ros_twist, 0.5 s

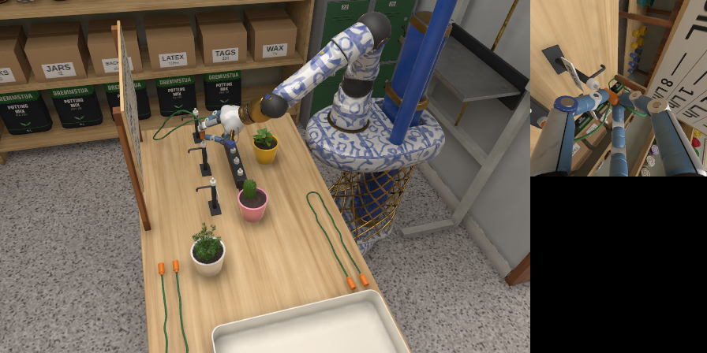R 620 107 176, 72 -43 -54, 36 -44 82, 14, tips 0 -25 147, 11 4 145, -9 4 145. Base. Camera 752 1067 953, -23 -66 -71, -96 28 5

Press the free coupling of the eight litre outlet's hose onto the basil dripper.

twist: {linear: {x: -0.001, y: 0.001, z: -0.028}, angular: {x: 0.00, y: 0.01, z: 0.00}}
gripper: {position: 0.000}
thumb: {thumb_x: 0.000, thumb_y: 0.000, thumb_z: 0.000}
index: {index_x: 0.000, index_y: 0.000, index_z: 0.000}
middle: {middle_x: 0.000, middle_y: 0.000, middle_z: 0.000}
cmd_vel: {linear: {x: 0.000, y: 0.000}, angular: {z: 0.000}}
